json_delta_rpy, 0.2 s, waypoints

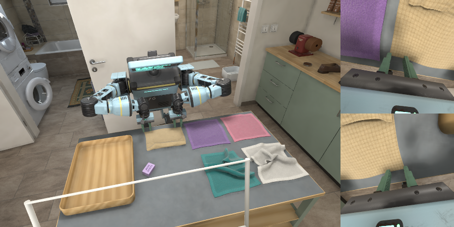R 362 -107 25, 0 0 -100, 0 -100 0, 35. L 368 109 23, 0 0 -100, 0 -100 0, 32. Base. Camera 1389 -112 910, -79 13 -60, 20 98 -4

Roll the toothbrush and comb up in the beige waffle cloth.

{"right": {"position": {"x": 0.1, "y": -0.2, "z": -6.5}, "rotation": {"roll": 0.0, "pitch": -0.8, "yaw": 0.0}}, "left": {"position": {"x": 0.0, "y": 0.0, "z": -5.4}, "rotation": {"roll": -0.1, "pitch": -0.9, "yaw": 0.1}}, "base": {"forward": -0.1, "left": 0.0, "turn_left": 0.0}}
